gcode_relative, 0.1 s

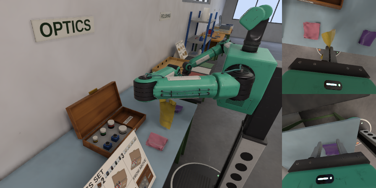R 432 -412 138, 1 14 -99, -100 0 -1, 50. L 415 77 259, 0 0 -100, -1 -100 0, 2. Base. Camera 155 1039 829, 38 -79 -48, -88 -46 6

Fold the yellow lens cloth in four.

T2 G91 G1 X0.2 Y11.8 Z-3.5 A0.0 B0.0 C-0.5 S0.5
